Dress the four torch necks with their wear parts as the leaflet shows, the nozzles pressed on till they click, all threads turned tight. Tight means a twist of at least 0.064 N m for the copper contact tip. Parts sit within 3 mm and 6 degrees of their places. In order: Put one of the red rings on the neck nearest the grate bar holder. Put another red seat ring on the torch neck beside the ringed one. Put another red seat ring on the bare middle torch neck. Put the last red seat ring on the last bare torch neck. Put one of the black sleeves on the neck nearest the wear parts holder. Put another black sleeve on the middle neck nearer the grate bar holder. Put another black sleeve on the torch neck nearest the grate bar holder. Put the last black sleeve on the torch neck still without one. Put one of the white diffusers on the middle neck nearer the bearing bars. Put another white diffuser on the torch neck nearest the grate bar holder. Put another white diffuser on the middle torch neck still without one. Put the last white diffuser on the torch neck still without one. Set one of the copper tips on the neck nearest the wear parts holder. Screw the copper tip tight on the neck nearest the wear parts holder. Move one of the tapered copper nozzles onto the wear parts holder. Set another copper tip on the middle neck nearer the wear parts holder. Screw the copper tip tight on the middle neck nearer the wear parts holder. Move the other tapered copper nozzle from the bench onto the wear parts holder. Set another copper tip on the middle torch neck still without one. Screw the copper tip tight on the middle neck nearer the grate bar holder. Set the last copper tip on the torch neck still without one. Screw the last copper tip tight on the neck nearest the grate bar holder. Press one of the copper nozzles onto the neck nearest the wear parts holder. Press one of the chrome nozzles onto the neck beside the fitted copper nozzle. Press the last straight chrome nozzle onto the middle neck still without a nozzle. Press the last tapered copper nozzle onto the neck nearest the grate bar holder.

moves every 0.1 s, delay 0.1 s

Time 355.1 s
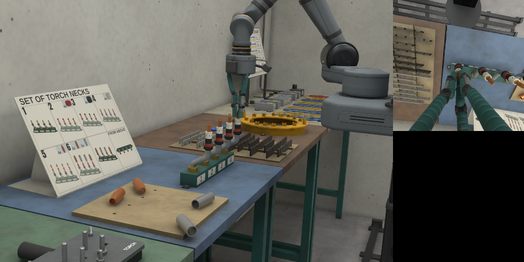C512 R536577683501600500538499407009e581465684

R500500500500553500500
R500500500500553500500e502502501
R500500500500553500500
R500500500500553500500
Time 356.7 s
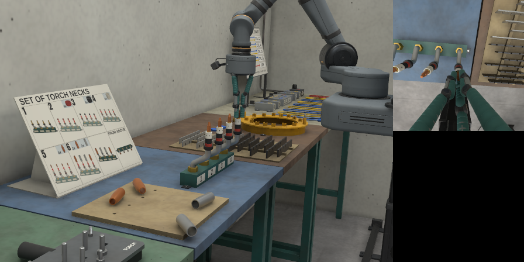C512 R536578683501600499469501595009e580465684

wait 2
R500500500500500500500
hold
R500500500500500500510
R500500500500500500508
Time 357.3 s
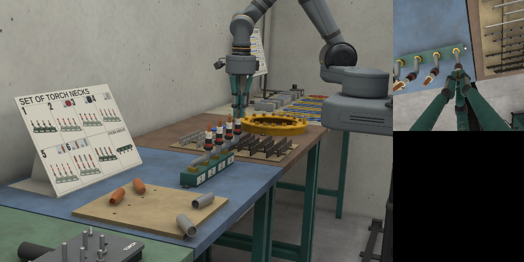C512 R536578683501600499487501599009e580465684

hold
hold
R500500500500496500500
R500500500500478500500
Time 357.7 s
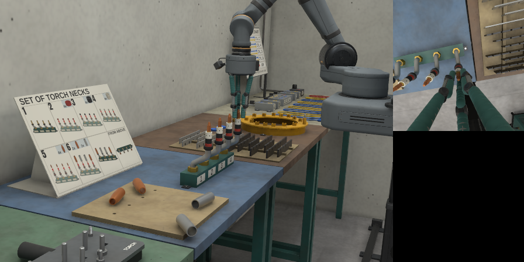C512 R536578683501600499487501599017e580465684

R500500500500458500500
R500500500500448500500
R500500500500447500500e502503501
R500500500500447500500
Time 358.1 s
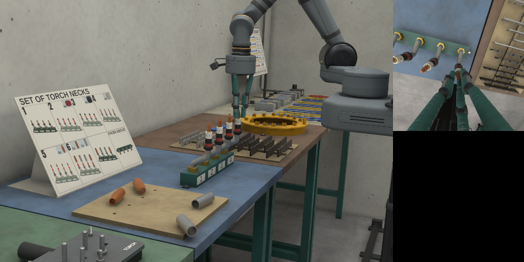C512 R536578683501600500438501579017e580465684

R501500500500447500500
R500500499500447500500
R499500499499447500500
R500500500499447500500
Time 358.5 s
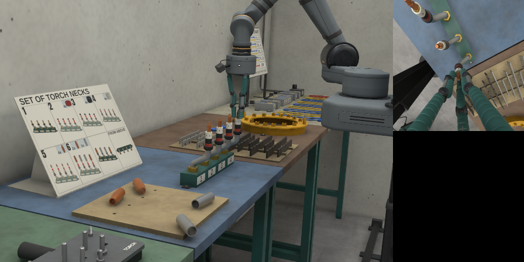C512 R536578683501600500400501510017e581465684

R500500501500447500500
R500500501500447500500
R500500500500447500500
R500500500500448500500
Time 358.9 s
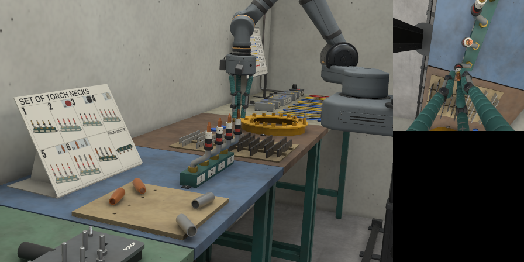C512 R536578683500600500424500435017e581465684

R500500500500447499500
R500500500500447499500
R499500499500447500500
R500500500500447500500
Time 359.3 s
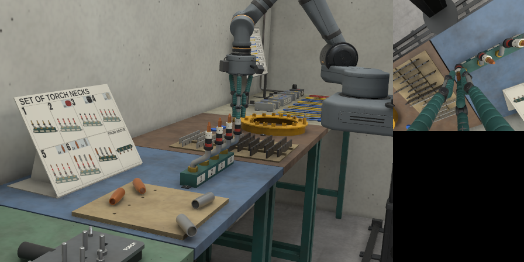C512 R536578683501600500494500400017e580465684

R500500500500447500500
R500500500500447500500
R500500500500447499500
R500500500500447499500e501502501
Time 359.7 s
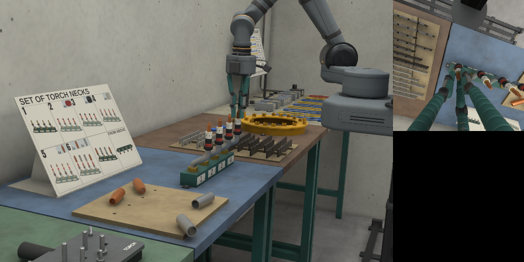C512 R536578683500600500568500426017e581465684

R500500500500447500500
R501500500499447500500
R501500500500447500500
R499500500500447500500
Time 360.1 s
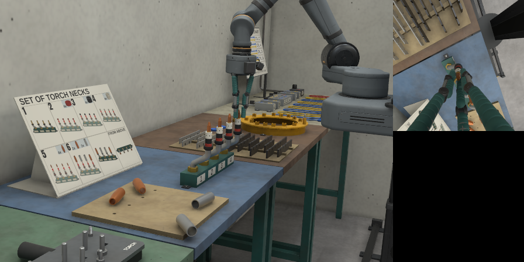C512 R536578683500600499600500498017e581465684

R499500500500450500500
R500500500500469500500
R501500500500489500500
hold
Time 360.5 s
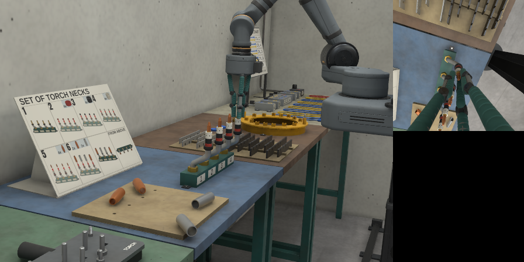C512 R536578683500600499580500560017e581465684

hold
R500500500500501500483
hold
hold
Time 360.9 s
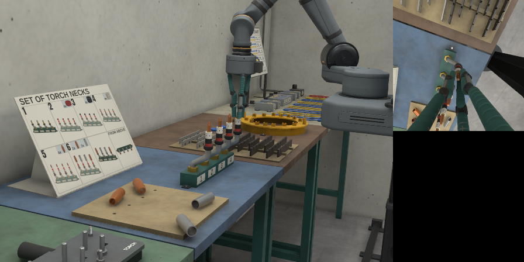C512 R536578683500600499579500561013e581465684

R500500500
hold
hold
R500500500500503500500
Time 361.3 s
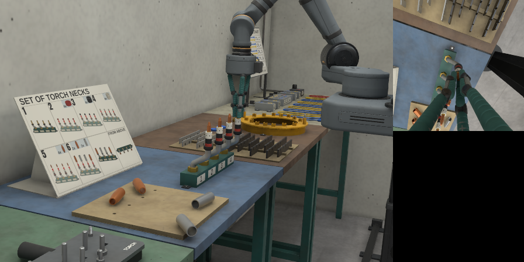C512 R536578683500600499579500561009e581465684

R500500500500522500500
R500500500500542500500
R500500500500551500500
R500500500500553500500e501503501
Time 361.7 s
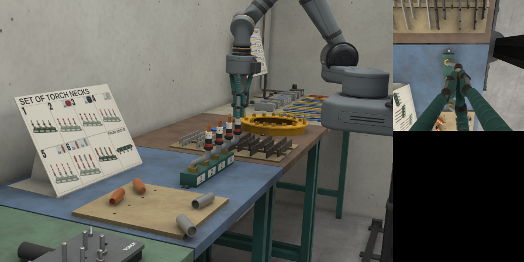C512 R536578683500600499597500523009e581465684

R500500500500553500500
R500500500500553500500
R500500500500553500500
R500500500500553500500
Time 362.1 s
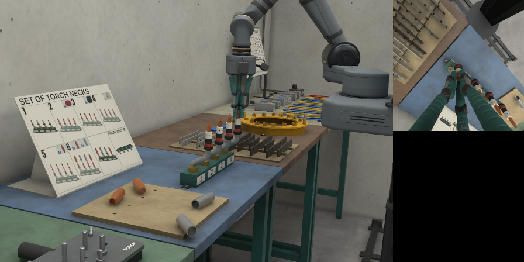C512 R536578683500600500584500445009e581465684

R500500500500553500500
R500500500500553500500
R500500500500553500500
R500500500500553500500
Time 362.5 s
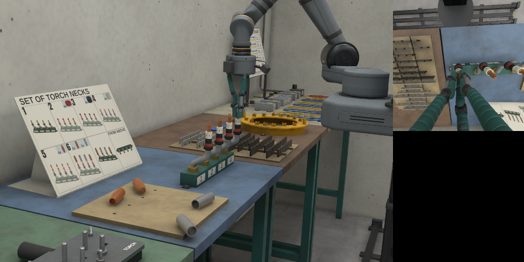C512 R536578683501600500518500402009e580465684

R500500500500553500500
R500500500500553500500
R500500500500553500500e502502501
R500500500500553500500
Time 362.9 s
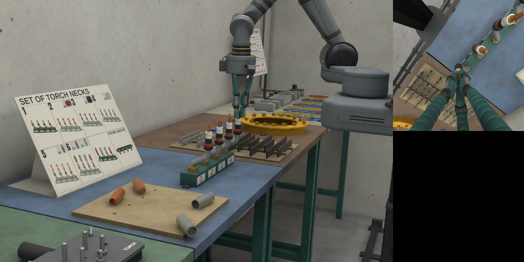C512 R536578683501600500442500419009e580465684

R500500500500553500500
R500500500501553500500
R500500500501553500500
R500500500500553500500
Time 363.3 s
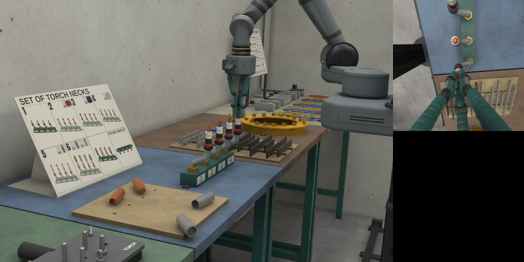C512 R536578683501600500401501485009e580465684

R500500500500553500500
R500500500501553500500
R500500500500553500500
R500500500500554500500e502503502
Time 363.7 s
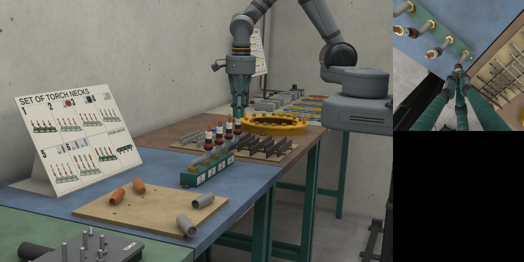C512 R536578683501600500421501561009e580465684

R500500500501553500500
R500500500500549500500
R500500500500531500500
hold
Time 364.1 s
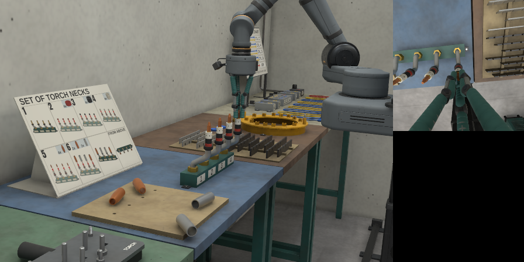C512 R536578683501600499483501599009e580465684

R500500500500501500500
hold
R500500500500500500510
R500500500500500500508
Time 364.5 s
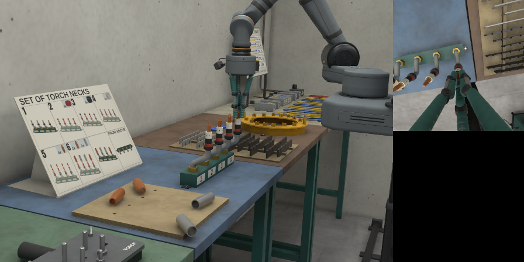C512 R536578683501600499487501599009e580465684

hold
hold
R500500499500496500500
R500500499500478500500
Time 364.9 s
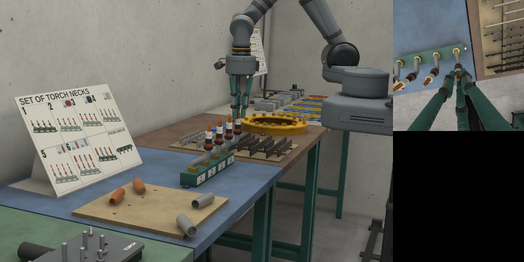C512 R536578683501600499487501599017e580465684

R500500500500458500500
R500500501500449500500
R500500500500447500500
R500500500500447500500
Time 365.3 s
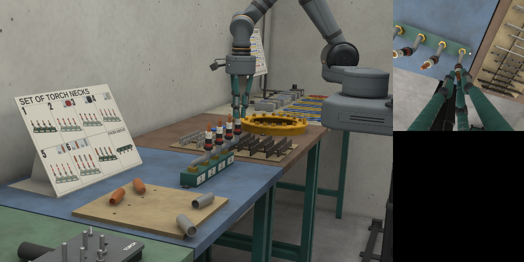C512 R536578683501600500431501573017e580465684

R500500500500447500500
R500500500500447500500
R500500500500447500500
R500500500500447500500
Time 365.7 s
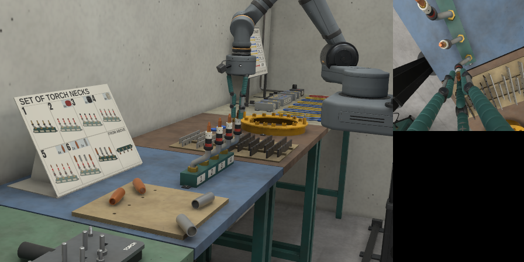C512 R536578683500600500400500500017e580465684

R500500500500447500500
R500500500500447499500
R500500500500448499500
R500500500499447500500
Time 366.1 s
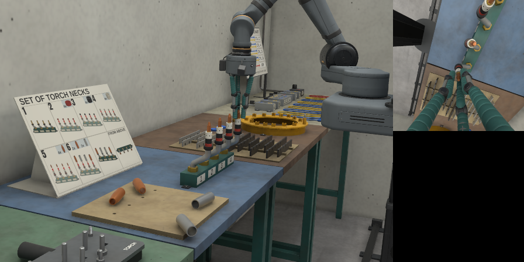C512 R536578683501600500430501428017e580465684

R500500500499447500500
R500500500500447500500e502503501
R500500500500447500500
R500500501500447500500
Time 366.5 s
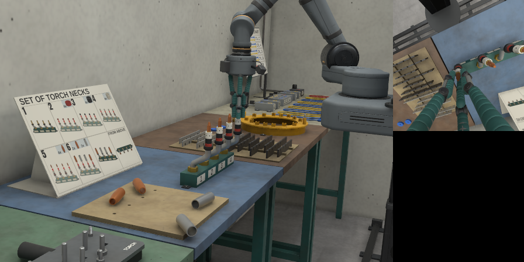C512 R536578683500600500504500400017e581465684

R500500500500447499500
R500500500500447499500
R500500500500447500500
R500500500500447500500
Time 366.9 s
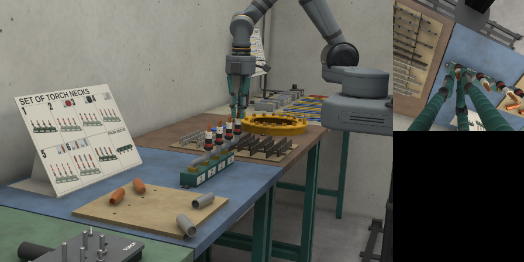C512 R536578683501600500575499433017e580465684

R500500500500447500500
R500500500500447500500
R500500500500447500500
R500500500500447500500
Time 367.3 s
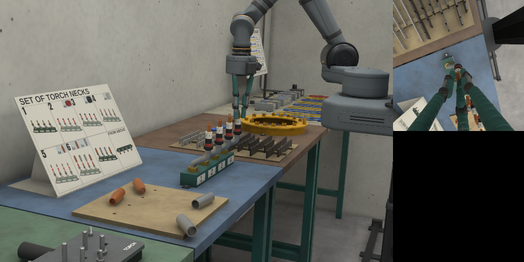C512 R536578683500600500600500508017e581465684

R500500500500451500500
R500500500500470500500
R500500500500489500500
hold
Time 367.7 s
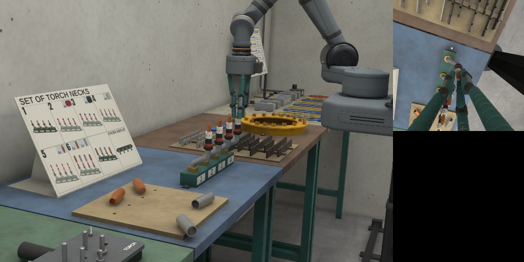C512 R536578683500600499580500561017e580465684

hold
R500500500500501500483
hold
hold
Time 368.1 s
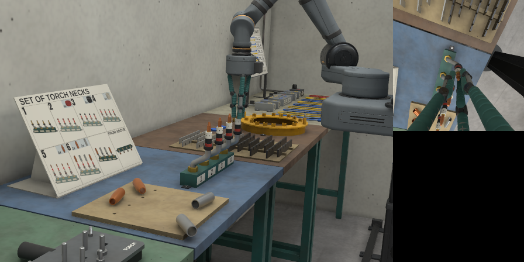C512 R536578683500600499580500561015e580465684

hold
hold
hold
R500500500500503500500
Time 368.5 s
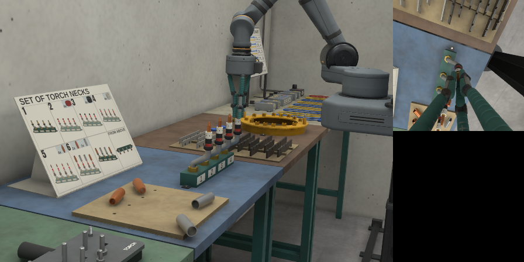C512 R536578683500600499580500561009e580465684

R500500500500521500500
R500500500500541500500
R500500500500550500500e501502501
R500500500500551500500
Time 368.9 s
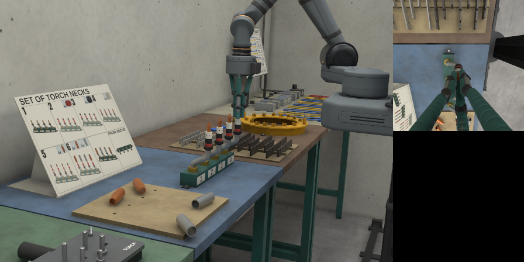C512 R536578683500600500597500523009e580465684

R500500500500552500500
R500500500500552500500
R500500500500551500500
R500500500500551500500
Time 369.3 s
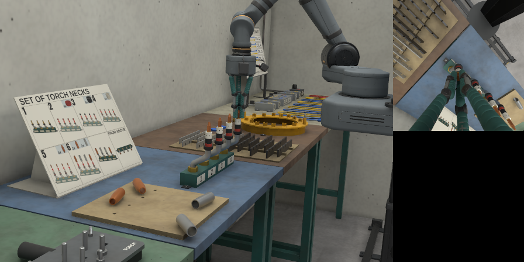C512 R536578683500600500585500448009e580465684

R500500500500551500500
R500500500500551500500
R500500500500552500500e502502501
R500500500500551500500
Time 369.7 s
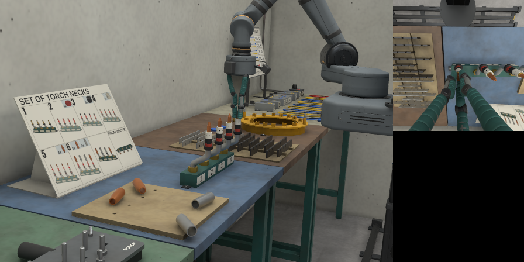C512 R536578683501600500524500403009e580465684

R500500500500551500500
R500500500500552500500
R500500500500551500500
R500500500500551500500
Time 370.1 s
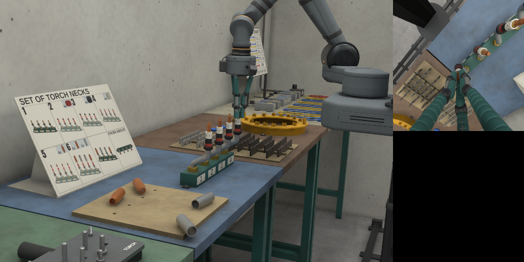C512 R536578683501600500449500414009e580465684

R500500500501551500500
R500500500501551500500
R500500500500552500500
R500500500500552500500
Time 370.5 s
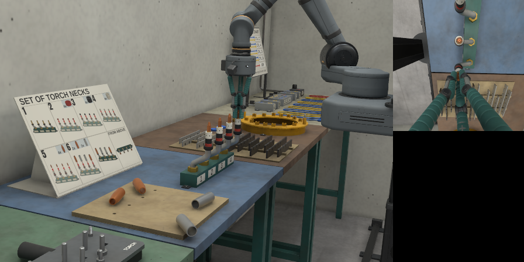C512 R536578683501600500403501475009e580465684

R500500500500552500500e502502501
R500500500500548500500
R500500500501530500500
R500500500501511500500
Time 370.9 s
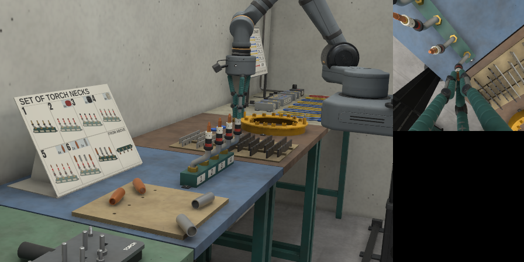C512 R536578683501600499410501545010e580466684

hold
hold
R500500499500500500524
hold
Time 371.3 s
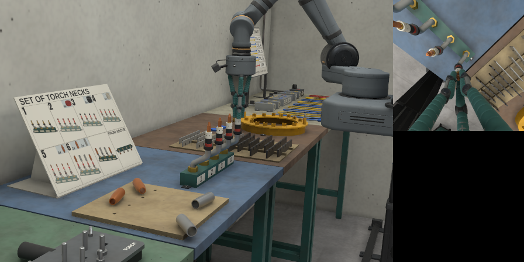C512 R536578683501600500412501548011e580465684

hold
hold
hold
hold
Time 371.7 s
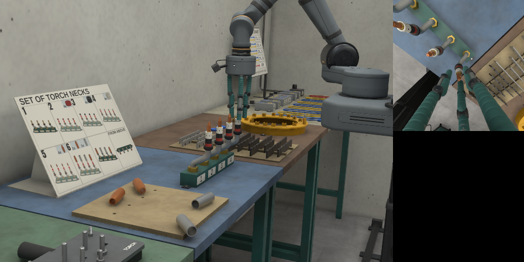C512 R536578683501600500412501548034e580465684

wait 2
R500500500500480500500
R500500500500460500500
R499500500500453500500
R499500501499453500500
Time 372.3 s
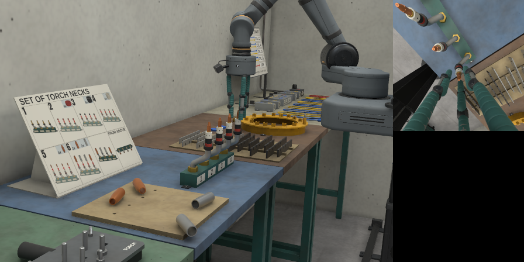C512 R536578683501600500402501520034e580465684

R500500501499453500500
R500500500500453500500
R500500500500452500500
R500500499500452500500
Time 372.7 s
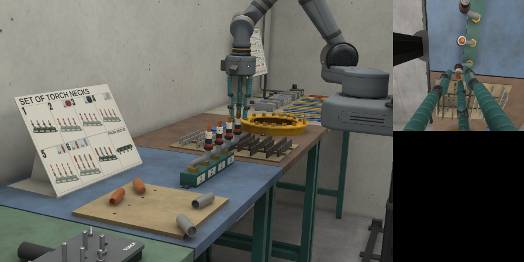C512 R536578683501600500413500451034e580465684

R500500500500453500500
R500500500500453500500
R500500500500453499500
R500500500500453499500
